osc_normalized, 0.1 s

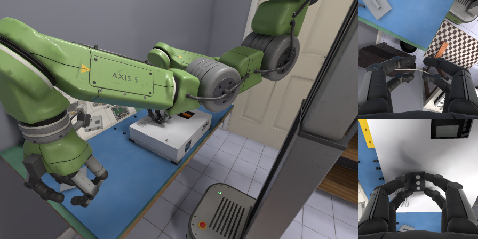R 415 169 99, 0 1 -100, -100 -1 0, 25, tips 19 -21 147, 18 20 145, -18 20 146, -18 -20 146. L 288 602 186, 0 0 -100, -91 -41 0, 16, tips 18 16 130, 18 -16 131, -18 -16 131, -18 16 131. Base. Camera 16 686 506, 43 -73 -53, -84 -54 6

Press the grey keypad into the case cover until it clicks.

[0.000, 0.000, 0.000, 0.000, 0.000, 0.000, 0.60, 0.000, -0.023, 0.006, 0.000, 0.027, 0.005, 0.000, 0.033, 0.004, 0.000, -0.027, 0.004, 0.000, 0.000, 0.000, 0.000, 0.000, 0.000, 0.75, 0.000, 0.000, 0.000, 0.000, 0.000, 0.000, 0.000, 0.000, 0.000, 0.000, 0.000, 0.000, 0.000, 0.000, 0.000]
